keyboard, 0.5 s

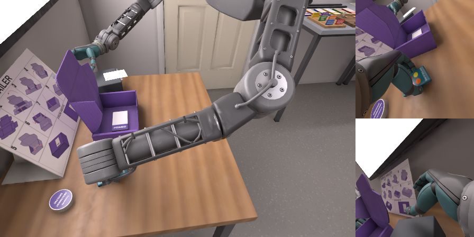R -372 422 722, 15 33 -93, -94 -25 -25, 59, tips 15 10 125, 21 84 126, 4 84 126, -12 85 122. L -178 530 332, 0 100 1, 46 1 -89, 46, tips 16 -15 124, 21 -77 125, 4 -77 125, -13 -77 122. Base. Camera 1275, 2 69 72, 100 -2 0

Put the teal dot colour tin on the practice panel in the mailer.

L> d5 r37 w1 q1 x15 thumb 0 -1 -1 index -1 2 0 middle 0 3 0
